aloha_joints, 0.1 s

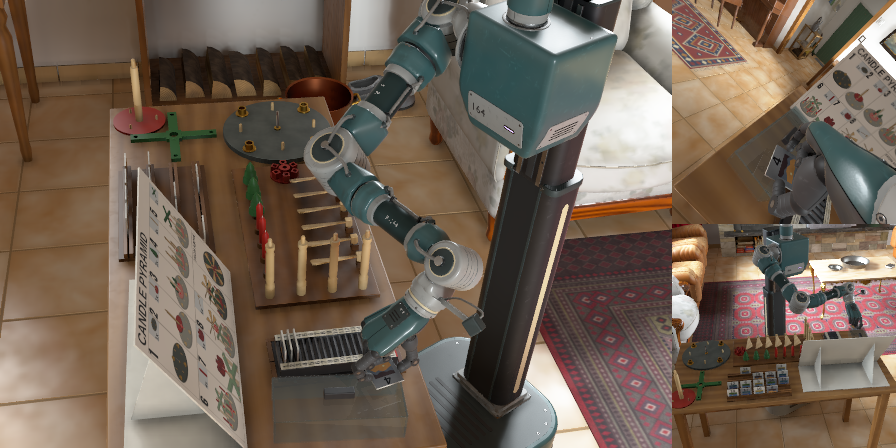R joints 59 -6 -89 86 21 -100 99, 472 199 80, 2 -1 -100, 98 -21 2, 28, tips 16 17 108, 16 76 110, 7 45 65, -10 42 57, -22 41 52. Torso joints 709. Base. Camera 1134 878 1155, -48 -61 -63, -81 59 5
[1.022, -0.098, -1.548, 1.500, 0.361, -1.739, 1.725, 0.29, 0.016, 0.017, 0.108, 0.016, 0.076, 0.110, 0.007, 0.045, 0.065, -0.010, 0.042, 0.057, -0.022, 0.041, 0.052, 0.709, 0.000, 0.000, 0.000]

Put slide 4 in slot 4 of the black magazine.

[1.028, -0.098, -1.541, 1.509, 0.365, -1.751, 1.722, 0.27, 0.016, 0.019, 0.109, 0.016, 0.075, 0.109, 0.007, 0.045, 0.065, -0.011, 0.042, 0.058, -0.021, 0.041, 0.052, 0.709, 0.000, 0.000, 0.000]
